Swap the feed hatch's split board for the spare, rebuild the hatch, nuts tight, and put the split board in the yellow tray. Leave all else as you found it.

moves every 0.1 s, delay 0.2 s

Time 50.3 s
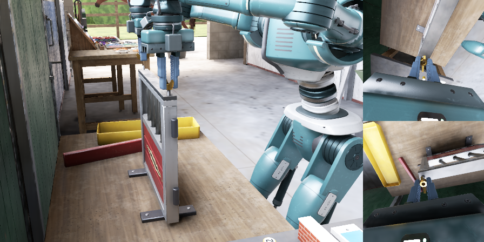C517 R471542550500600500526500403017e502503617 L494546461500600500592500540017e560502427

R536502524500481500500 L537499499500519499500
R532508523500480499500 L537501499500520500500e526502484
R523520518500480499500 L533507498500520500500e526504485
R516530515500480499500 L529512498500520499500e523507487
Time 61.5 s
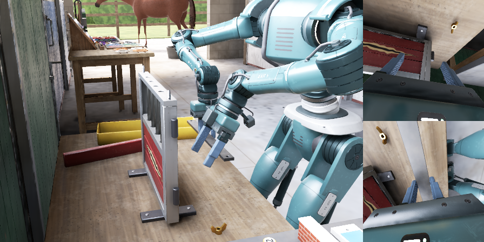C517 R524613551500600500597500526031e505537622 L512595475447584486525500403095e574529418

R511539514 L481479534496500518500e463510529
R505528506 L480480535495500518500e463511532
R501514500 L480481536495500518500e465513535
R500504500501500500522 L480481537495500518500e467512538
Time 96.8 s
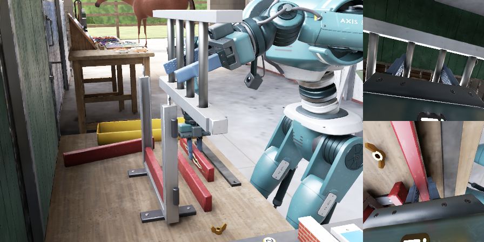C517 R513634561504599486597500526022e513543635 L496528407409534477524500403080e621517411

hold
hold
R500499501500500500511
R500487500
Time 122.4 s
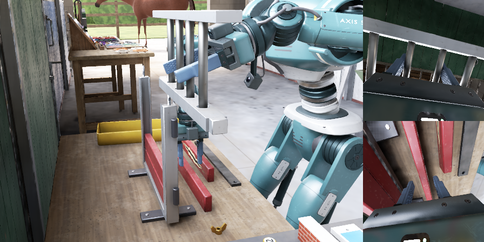C517 R508621515504599487597500525049e502541594 L496528407409534477524500403080e621517411

R501518501
R500506501
hold
R500500500500500500460
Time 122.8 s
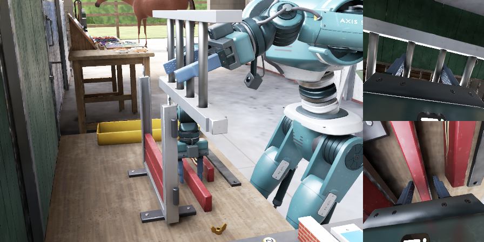C517 R508634515504599486597500525049e505548592 L496528407409534477524500403080e621517411

R501500500500499500460
R501499500500499500460
R500499501500500500461
Re498496499
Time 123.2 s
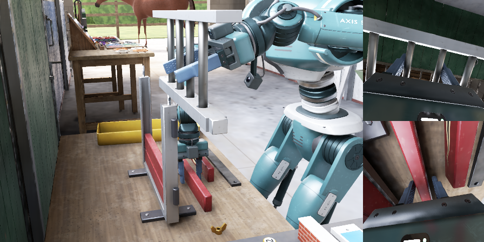C517 R508634515504599486597500526039e505548592 L496528407409534477524500403080e621517411

hold
R500497500
R500486500
R500475500
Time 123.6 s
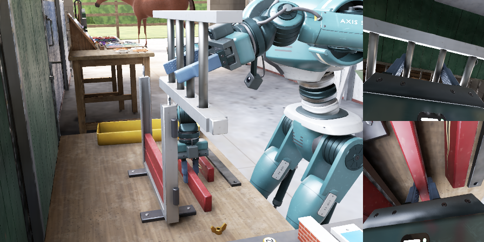C517 R508634515504599486597500526022e505547591 L496528407409534477524500403080e621517411

R500479500
R501490500
hold
hold
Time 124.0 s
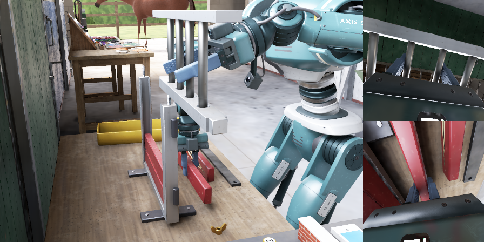C517 R508627515504599486597500526022e503544593 L496528407409534477524500403080e621517411

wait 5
R500499501
hold
hold
hold
hold
R499477499
R497454497
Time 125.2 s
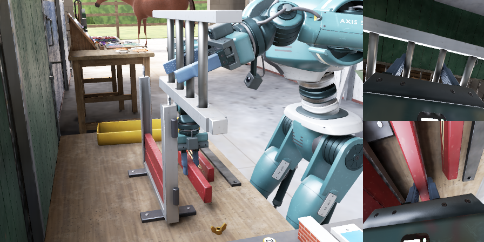C517 R508627515504599487597500526022e503544593 L496528407409534477524500403080e621517411

R496442495
R497444496e493470503
R497444497500501500500e494469502
R497444497e495469502
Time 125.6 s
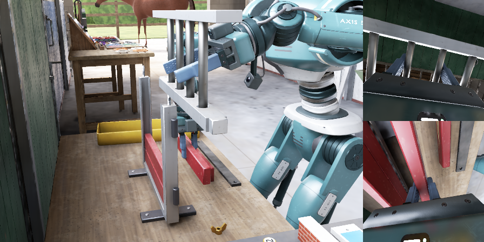C517 R507610514504599487597500526022e501537594 L496528407409534477524500403080e621517411

R497444497e496470501
R497444496e498473499
R497445497e499473500 Le501495500
R497444497e500472500
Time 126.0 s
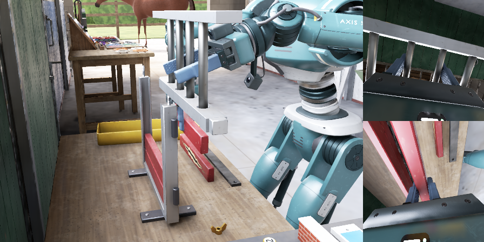C517 R506587513504599487597500525022e499524595 L496528407409534477524500403080e621517411

R497445497e501473498
R497444496e502474497
R496445496e503474495
R492447496e504474494
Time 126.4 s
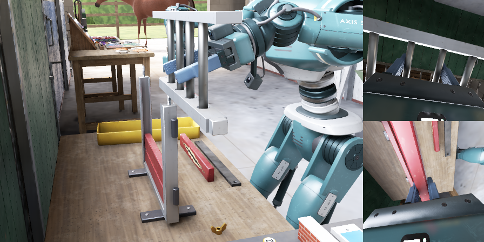C517 R505564511504599487597500525022e499513595 L496528407409534477524500403080e621517411

R480455492e505477490
R467466489
R457482487
R454494487
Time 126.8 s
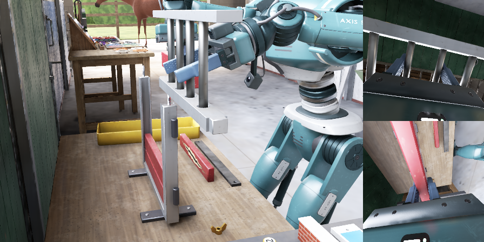C517 R499544508504599487597500526022e500502591 L496528407409534477524500403080e621517411

R470501492
R488501498
R499500501
hold
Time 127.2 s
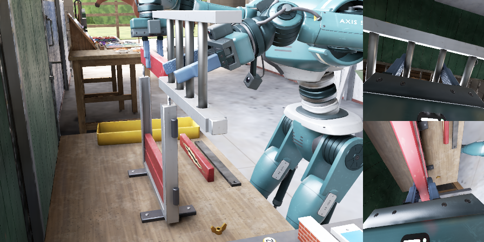C517 R484541504504599487597499526022e502501583 L496528407409534477524500403080e621517411

hold
hold
hold
hold
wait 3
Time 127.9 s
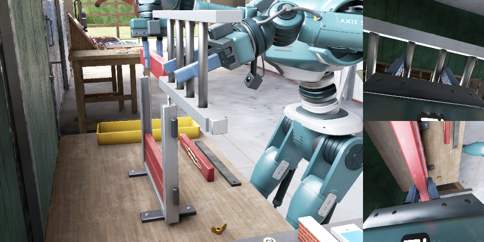C517 R484541504504599487597500526022e502502583 L496528407409534477524500403080e621517411

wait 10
R501511500
R501523500
R501526501
R500521501
R501518501e498508501
